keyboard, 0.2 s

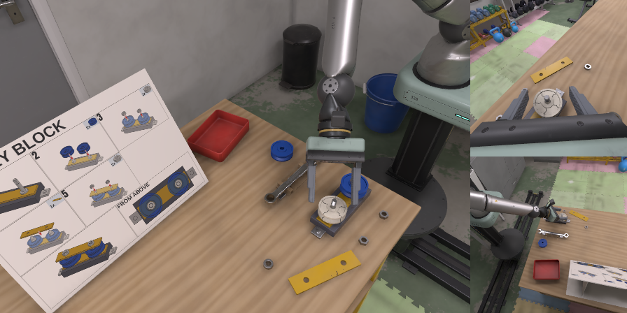R 162 584 431, -9 60 -79, -99 -1 11, 74. Camera 662, -5 72 69, 100 6 0

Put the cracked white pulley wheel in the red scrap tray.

> d3 f14 w2
